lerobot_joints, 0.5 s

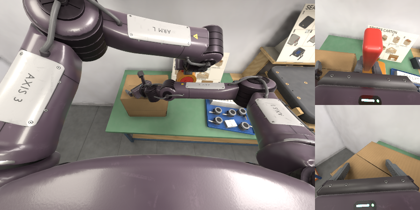R joints 75 22 -100 98 -13 -38 92, 564 133 1008, 66 56 -50, 65 -76 1, 109. L joints 115 -12 -108 78 -71 -21 2, 592 -139 1139, 77 -3 -64, 0 -100 4, 22. Torso joints 791. Base. Head 0 57. Camera 124 -3 1488, 54 0 -84, 0 -100 0
{"right_j1.pos": 75.2, "right_j2.pos": 21.7, "right_j3.pos": -99.9, "right_j4.pos": 98.0, "right_j5.pos": -12.6, "right_j6.pos": -38.1, "right_j7.pos": 92.2, "right_grip.pos": 99, "left_j1.pos": 115.2, "left_j2.pos": -12.5, "left_j3.pos": -108.5, "left_j4.pos": 77.6, "left_j5.pos": -70.6, "left_j6.pos": -21.3, "left_j7.pos": 1.9, "left_grip.pos": 20, "t1.pos": 791.1, "forward.pos": 0.0, "left.pos": 0.0, "turn_left.pos": 0.0, "pan.pos": -0.1, "tilt.pos": 57.3}

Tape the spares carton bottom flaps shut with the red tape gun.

{"right_j1.pos": 75.2, "right_j2.pos": 20.8, "right_j3.pos": -100.3, "right_j4.pos": 96.9, "right_j5.pos": -14.2, "right_j6.pos": -38.3, "right_j7.pos": 91.9, "right_grip.pos": 99, "left_j1.pos": 115.7, "left_j2.pos": -9.0, "left_j3.pos": -108.4, "left_j4.pos": 81.4, "left_j5.pos": -70.6, "left_j6.pos": -21.9, "left_j7.pos": 2.1, "left_grip.pos": 1, "t1.pos": 790.6, "forward.pos": 0.2, "left.pos": 0.0, "turn_left.pos": 0.0, "pan.pos": -0.1, "tilt.pos": 57.3}
